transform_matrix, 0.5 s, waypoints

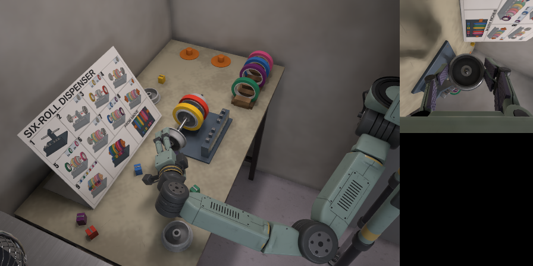R 686 355 97, 71 -63 -30, 48 13 87, 74. Base. Camera 180 765 864, 45 -49 -74, -74 -67 -1
matrix: 0.511 0.478 0.715 0.686 0.761 0.135 -0.634 0.355 -0.399 0.868 -0.295 0.097; gripper: 0.074
base: 0.000 0.000 0.000

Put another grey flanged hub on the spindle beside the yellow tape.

matrix: 0.507 0.479 0.716 0.696 0.755 0.154 -0.637 0.322 -0.416 0.864 -0.284 0.095; gripper: 0.065
